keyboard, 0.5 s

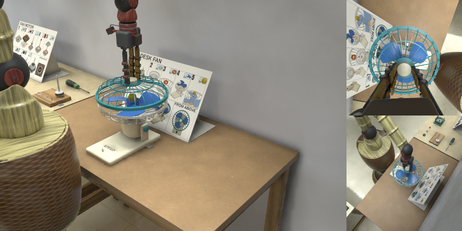R -162 500 1325, 0 100 0, -44 0 -90, 41. Camera 779, 0 45 89, 100 0 0

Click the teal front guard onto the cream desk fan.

> f21 x12
